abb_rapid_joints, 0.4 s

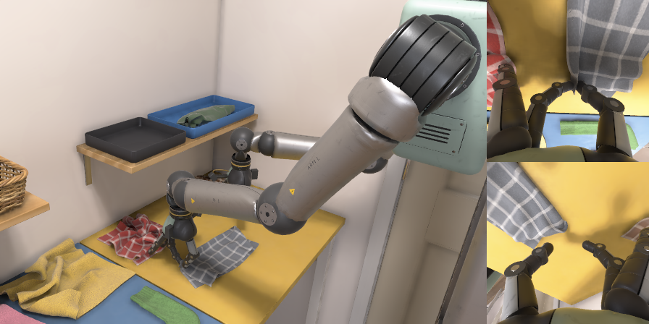R joints 19 -3 -13 72 -15 -91 66, 565 -119 884, 2 -3 -100, 78 -62 3, 46, tips 0 -33 145, 23 103 129, 0 31 147, -23 100 131. L joints 26 0 -13 54 -25 -78 36, 580 135 824, 0 0 -100, -100 1 0, 0, tips 0 21 144, 23 -87 141, 0 3 144, -23 -88 141. Torso joints 942. Base. Camera -24 854 1549, 47 -79 -41, -84 -54 8
T_ROB_R: MoveAbsJ [19.3,-2.8,-12.8,72.3,-14.7,-90.7,66.3], vmax, fine, tool0;
T_ROB_R: g_MoveTo 46.2;
T_ROB_R: Set_thumb [0.0,-32.8,144.8];
T_ROB_R: Set_index [23.0,102.7,129.0];
T_ROB_R: Set_middle [0.0,31.1,146.7];
T_ROB_R: Set_ring [-23.0,100.5,131.1];
T_ROB_L: MoveAbsJ [26.0,-0.3,-12.5,53.7,-25.4,-77.9,35.5], vmax, fine, tool0;
T_ROB_L: g_MoveTo 0.3;
T_ROB_L: Set_thumb [0.0,20.6,143.9];
T_ROB_L: Set_index [23.0,-87.4,141.1];
T_ROB_L: Set_middle [0.0,2.6,143.6];
T_ROB_L: Set_ring [-23.0,-87.8,140.9];
Set_torso [941.7];
Set_base [0.0,0.0,0.0];

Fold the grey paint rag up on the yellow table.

T_ROB_R: MoveAbsJ [22.2,-3.3,-12.9,66.1,-26.9,-87.6,62.2], vmax, fine, tool0;
T_ROB_R: Set_thumb [0.0,-32.3,144.7];
T_ROB_R: Set_index [23.0,103.2,128.9];
T_ROB_R: Set_middle [0.0,30.5,146.7];
T_ROB_R: Set_ring [-23.0,103.2,128.4];
T_ROB_L: MoveAbsJ [25.5,-0.5,-10.8,54.6,-26.8,-78.2,34.8], vmax, fine, tool0;
T_ROB_L: g_MoveTo 0.0;
T_ROB_L: Set_thumb [0.0,2.6,136.5];
T_ROB_L: Set_index [23.0,-89.6,140.2];
T_ROB_L: Set_middle [0.0,26.1,127.5];
T_ROB_L: Set_ring [-23.0,-89.0,140.3];
Set_base [0.1,0.1,0.0];
